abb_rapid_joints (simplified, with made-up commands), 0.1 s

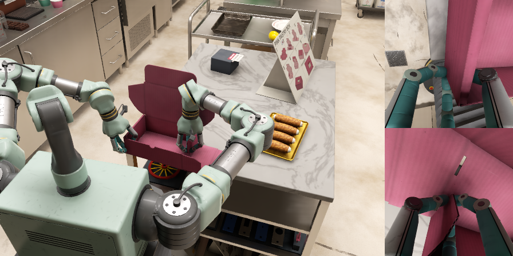R joints 91 27 -91 88 -120 110 128, 523 -123 14, -8 2 -100, 21 98 0, 0, tips 0 -8 143, 6 7 143, -5 5 143. L joints 111 33 -119 112 -94 62 -9, 465 101 26, 5 -25 -97, 44 -86 24, 8, tips 0 13 143, 9 -7 142, -7 -9 141. Torso joints 247. Base. Camera -391 -350 867, 76 18 -62, 23 -97 0
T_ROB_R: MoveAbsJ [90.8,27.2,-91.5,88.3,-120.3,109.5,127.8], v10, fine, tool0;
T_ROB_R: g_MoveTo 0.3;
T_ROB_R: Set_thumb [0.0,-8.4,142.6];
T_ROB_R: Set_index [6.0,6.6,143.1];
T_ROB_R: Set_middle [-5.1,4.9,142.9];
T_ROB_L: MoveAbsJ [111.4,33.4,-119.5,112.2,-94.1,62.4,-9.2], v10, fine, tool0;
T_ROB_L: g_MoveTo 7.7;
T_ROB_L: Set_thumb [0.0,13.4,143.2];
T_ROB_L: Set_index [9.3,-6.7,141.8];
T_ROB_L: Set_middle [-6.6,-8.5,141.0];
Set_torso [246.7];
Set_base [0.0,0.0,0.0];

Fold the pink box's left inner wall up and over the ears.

T_ROB_R: MoveAbsJ [91.0,26.7,-91.7,87.5,-119.7,110.0,127.1], v40, fine, tool0;
T_ROB_R: g_MoveTo 3.0;
T_ROB_R: Set_thumb [0.0,-10.4,142.6];
T_ROB_R: Set_index [8.0,7.6,143.1];
T_ROB_R: Set_middle [-7.1,5.9,142.9];
T_ROB_L: MoveAbsJ [111.3,33.6,-119.5,111.9,-94.0,62.3,-9.7], v20, fine, tool0;
T_ROB_L: g_MoveTo 0.4;
T_ROB_L: Set_thumb [0.0,11.4,142.2];
T_ROB_L: Set_index [5.3,-2.7,138.8];
T_ROB_L: Set_middle [-2.6,-7.5,139.0];
Set_base [0.0,0.1,0.0];
